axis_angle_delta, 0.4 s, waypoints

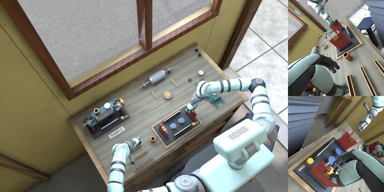R 411 -123 129, -2 -14 -99, 1 99 -14, 8, tips 13 31 104, 20 51 105, 5 51 105. L 414 291 132, 0 0 -100, -36 93 0, 43, tips 13 -11 104, 21 -67 105, 5 -67 105. Base. Camera 45 435 1609, 37 -22 -90, -55 -83 -3

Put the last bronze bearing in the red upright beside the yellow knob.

right position: 0.0 0.0 -0.1; gripper: 1.5; thumb: 0.0 -0.4 0.0; index: 0.0 0.3 0.0; middle: 0.0 0.3 0.0
left position: 0.0 0.0 0.0; gripper: 4.3; thumb: 0.0 0.0 0.0; index: 0.0 0.0 0.0; middle: 0.0 0.0 0.0
base: 0.0 0.0 0.0
